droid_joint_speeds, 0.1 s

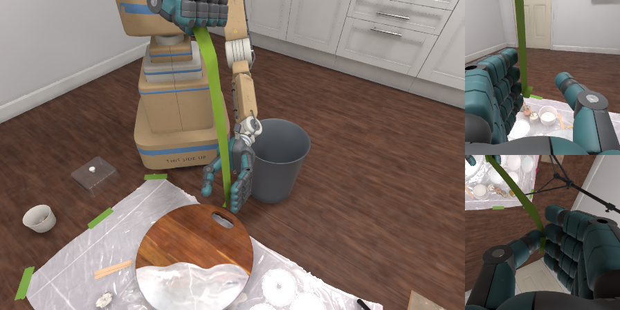R joints 101 2 52 18 -94 -22, 806 105 960, 56 30 -77, 38 73 57, 0, tips 0 -11 182, 43 14 184, 14 14 184, -14 14 184, -43 14 184. L joints 36 9 49 -45 29 141, 801 133 513, 89 -46 0, -46 -89 0, 56, tips 0 35 190, 43 -48 192, 14 -48 192, -14 -48 192, -43 -48 192. Torso joints 214. Camera 1235 99 1095, -69 11 -72, 15 99 0

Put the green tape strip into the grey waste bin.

[0.00, 0.00, 0.00, 0.00, 0.00, 0.00, 0.98, 0.000, -0.069, 0.010, 0.000, 0.000, 0.000, 0.000, 0.000, 0.000, 0.000, 0.000, 0.000, 0.000, 0.000, 0.000, 0.00, 0.00, 0.00, 0.00, 0.00, 0.00, 0.72, 0.000, -0.022, -0.006, 0.000, -0.125, -0.009, 0.000, -0.125, -0.009, 0.000, -0.125, -0.009, 0.000, -0.125, -0.009, 0.000]
